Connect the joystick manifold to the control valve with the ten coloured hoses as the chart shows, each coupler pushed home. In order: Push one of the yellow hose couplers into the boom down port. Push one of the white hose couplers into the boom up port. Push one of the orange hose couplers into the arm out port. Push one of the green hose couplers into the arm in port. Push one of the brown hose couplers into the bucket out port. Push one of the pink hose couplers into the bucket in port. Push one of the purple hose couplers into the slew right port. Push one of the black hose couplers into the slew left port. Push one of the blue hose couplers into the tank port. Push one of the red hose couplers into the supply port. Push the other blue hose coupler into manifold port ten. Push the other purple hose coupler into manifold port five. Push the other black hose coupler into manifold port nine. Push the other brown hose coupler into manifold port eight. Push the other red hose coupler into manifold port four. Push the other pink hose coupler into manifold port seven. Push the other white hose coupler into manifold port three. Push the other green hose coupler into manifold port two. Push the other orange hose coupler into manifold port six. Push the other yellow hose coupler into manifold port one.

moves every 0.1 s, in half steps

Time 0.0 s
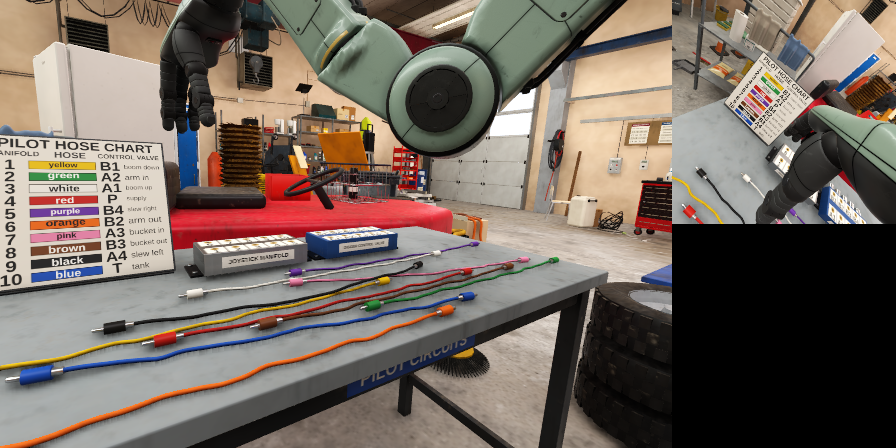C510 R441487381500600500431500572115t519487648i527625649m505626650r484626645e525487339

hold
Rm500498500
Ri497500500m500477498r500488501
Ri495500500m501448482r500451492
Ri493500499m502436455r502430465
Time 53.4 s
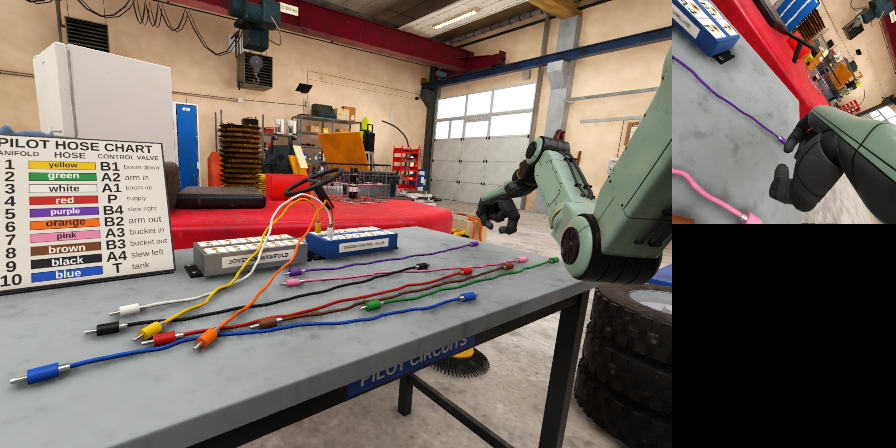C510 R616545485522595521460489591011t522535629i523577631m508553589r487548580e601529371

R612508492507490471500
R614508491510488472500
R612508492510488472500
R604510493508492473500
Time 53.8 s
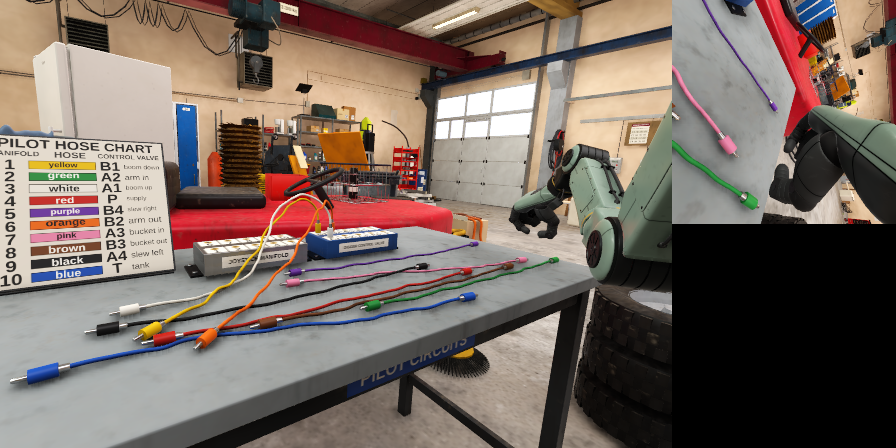C510 R642547483540587530450493586011t522535629i523577631m508553589r487548580e608530368

R589506495508492477500
R563504495506494482500
R540502496503498488500
R519502499
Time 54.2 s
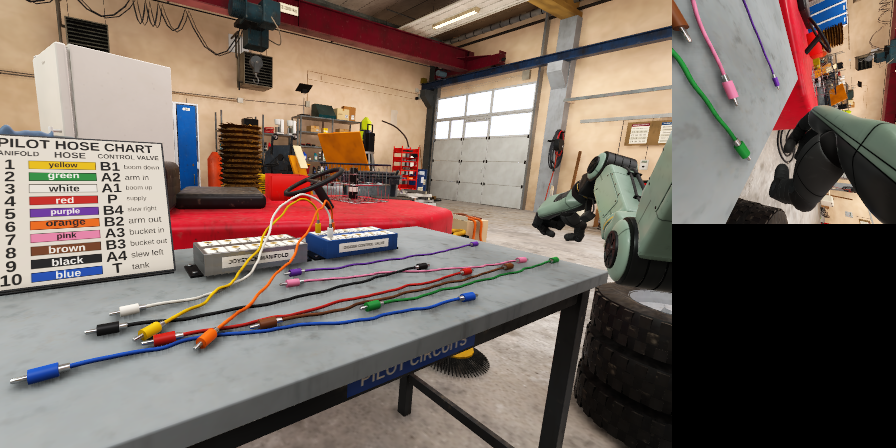C510 R658547483549579536445496583011t522535629i523577631m508553589r487548580e613530367

hold
R500500500500500500500
hold
R499500498
R491508495504500494500
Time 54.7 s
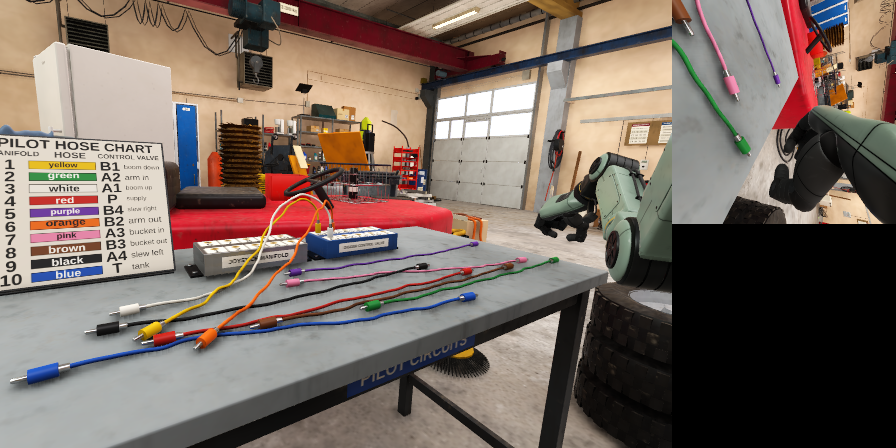C510 R658548482550578536445497583011t522535629i523577631m508553589r487548580e613530367

R485520489508500488500
R475534482512502482500
R467542479514502477500
R470546480515502479500
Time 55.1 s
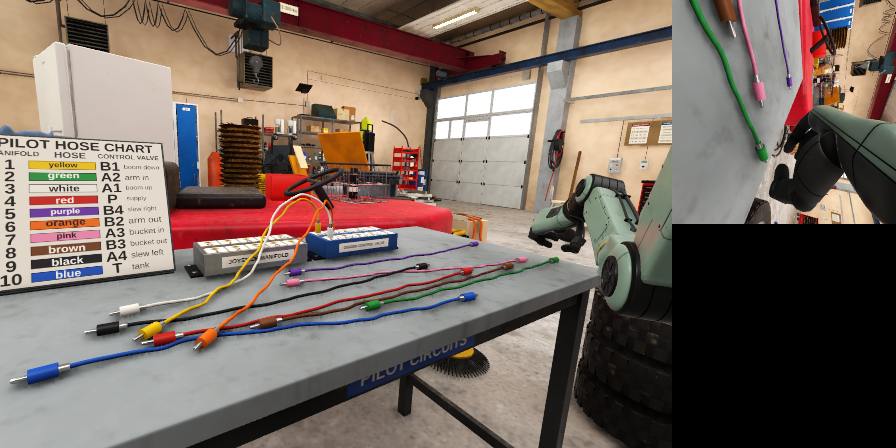C510 R653555479561567542445497584011t522535629i523577631m508553589r487548580e605537357

R479542485511502485500
R490534491505500491500
R497528497
R500520500
